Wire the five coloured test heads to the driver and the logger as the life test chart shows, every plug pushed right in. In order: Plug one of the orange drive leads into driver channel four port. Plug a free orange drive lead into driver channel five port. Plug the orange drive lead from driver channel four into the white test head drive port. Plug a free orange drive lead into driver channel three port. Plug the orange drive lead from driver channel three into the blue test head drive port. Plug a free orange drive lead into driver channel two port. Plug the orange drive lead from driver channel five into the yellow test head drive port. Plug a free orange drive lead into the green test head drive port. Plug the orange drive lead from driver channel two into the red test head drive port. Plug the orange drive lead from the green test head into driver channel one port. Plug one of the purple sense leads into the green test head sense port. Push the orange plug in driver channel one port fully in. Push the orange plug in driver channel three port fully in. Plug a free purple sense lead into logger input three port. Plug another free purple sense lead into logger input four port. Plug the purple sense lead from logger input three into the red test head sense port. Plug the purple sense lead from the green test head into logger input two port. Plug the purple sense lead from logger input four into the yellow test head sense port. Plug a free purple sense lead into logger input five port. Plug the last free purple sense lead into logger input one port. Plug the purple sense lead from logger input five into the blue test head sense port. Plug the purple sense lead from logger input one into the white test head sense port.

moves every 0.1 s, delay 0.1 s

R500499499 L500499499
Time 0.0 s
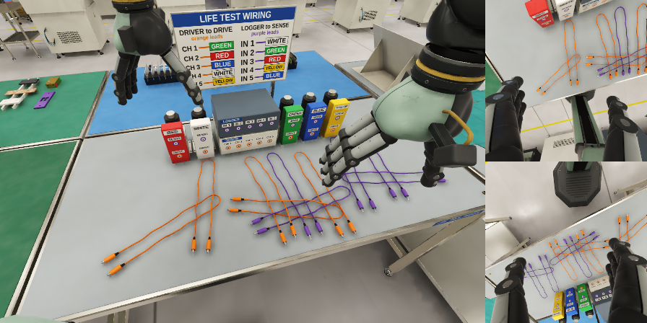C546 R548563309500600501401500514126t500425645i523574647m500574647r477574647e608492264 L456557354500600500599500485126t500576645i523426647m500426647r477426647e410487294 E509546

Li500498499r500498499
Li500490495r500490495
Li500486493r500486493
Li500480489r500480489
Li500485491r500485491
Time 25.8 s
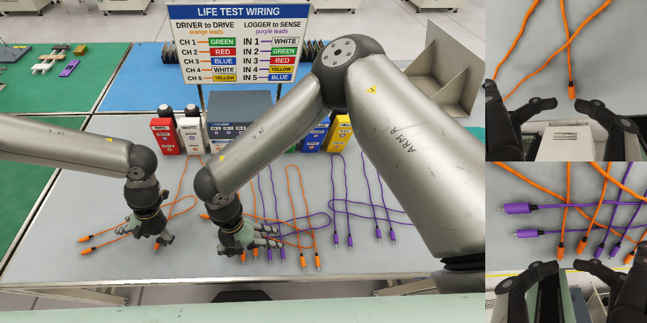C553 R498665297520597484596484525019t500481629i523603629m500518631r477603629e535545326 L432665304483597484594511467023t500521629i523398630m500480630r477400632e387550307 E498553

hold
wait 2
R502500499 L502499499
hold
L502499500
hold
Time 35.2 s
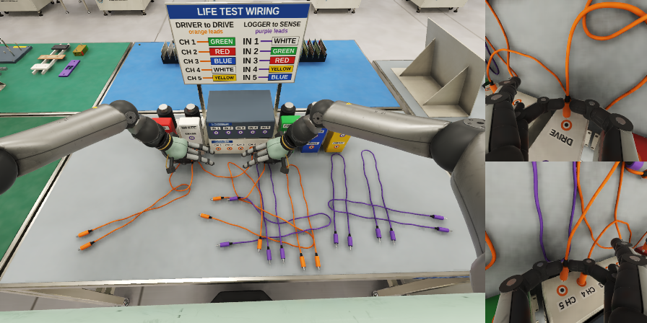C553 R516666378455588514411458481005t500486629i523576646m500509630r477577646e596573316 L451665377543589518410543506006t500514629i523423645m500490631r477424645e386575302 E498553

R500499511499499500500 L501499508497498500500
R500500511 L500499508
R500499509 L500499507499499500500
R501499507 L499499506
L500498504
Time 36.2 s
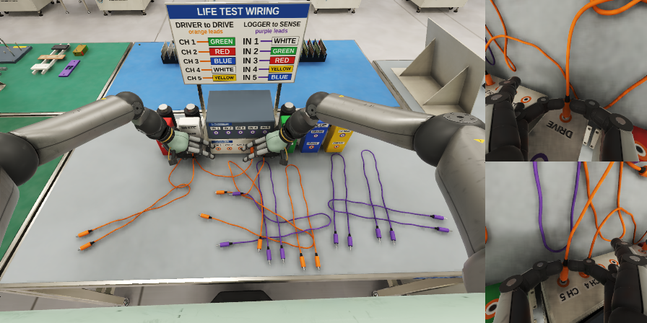C553 R516666385455588512412458480006t500486629i523576646m500509630r477577646e589573319 L451665383543589515410543501006t500514629i523423645m500490631r477424645e393575307 E498553

R500498507t500509494i500501499m500486491r500500499 L499498506502503501500m500513493r500499500
R501498509t500511493m500483489 L499498508503506501500t500490493i500499500m500516491
R500498510t500512492m500481487 L500498509503505501500t500488492m500518489
R500498512t500514491i500501500m500479485 L500498511t500487491m500520487
R500498511t500515489m500477483r500501500 L500497511t500485489m500522484
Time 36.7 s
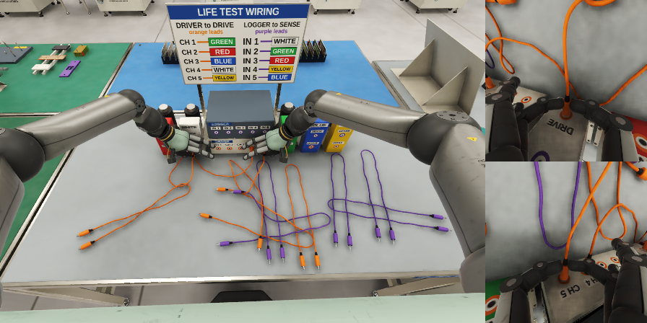C553 R516666388455589512412458480006t500486629i523577645m500510630r477577645e586573321 L451665386542590514409541508006t500514629i523422645m500490631r477422645e396574310 E498553

R500498510501500500500t500516489m500476482 L500497510t500484488m500524482
hold
R500497509
R500497506 L500497505
R500497502 L501497501t500485490m500525481
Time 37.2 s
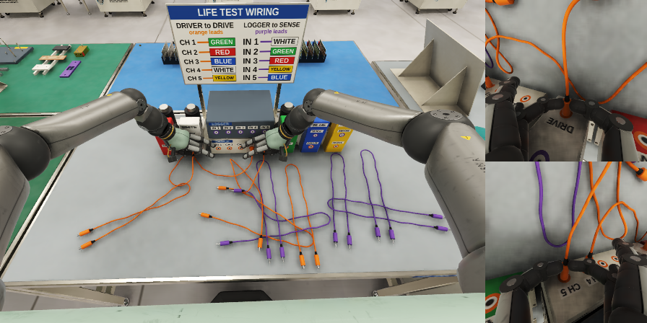C553 R516666390455589511412458480005t500487629i523578645m500510630r477578645e584573323 L451666388542590514409541509006t500514629i523422645m500490631r477422645e398574312 E498553

R500498499 L501498498
R500498497 L501498496
R500498497 L501498496
hold
Rt500513492i500499501m500480487r500499501 L500498497
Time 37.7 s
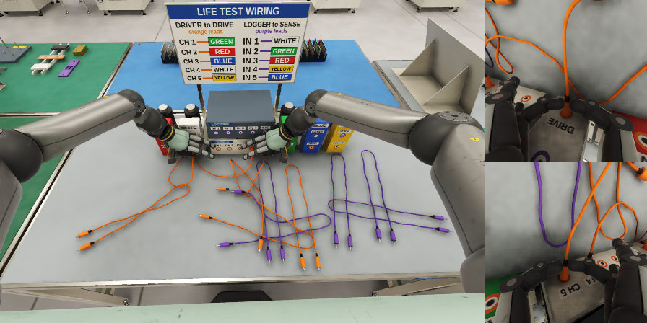C553 R516666387455588512412458480005t500487629i523578645m500510630r477578645e587573320 L451665385542590515409541508006t500514629i523422645m500491631r477422645e395574308 E498553

Rt500509494i500496501m500485491r500496502
Rt500507495i500497501m500488493r500497501
Ri500499500r500499500
Ri500502499r500501499
R500498497
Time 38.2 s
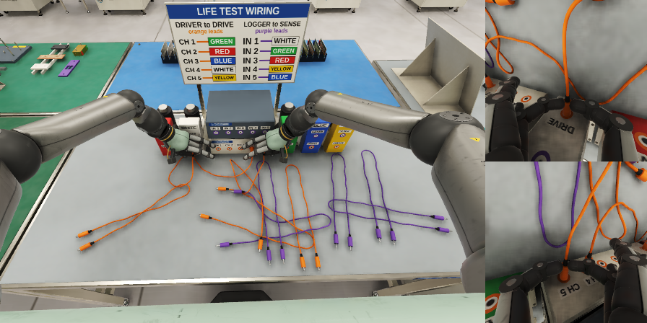C553 R516666387455588512412458480006t500486629i523575646m500509630r477575646e587573319 L451665385542589515409541509005t500514629i523422645m500491631r477422645e395574308 E498553

hold
Rt500509495i500501500m500487492r500502500
Rt500510494i500501500m500485491
Rt500512492m500483488r500501500
Rt500506497m500491495 Lt500491495m500514492
Rt500499500i500499500m500499500r500499500 Lt500500499m500501500
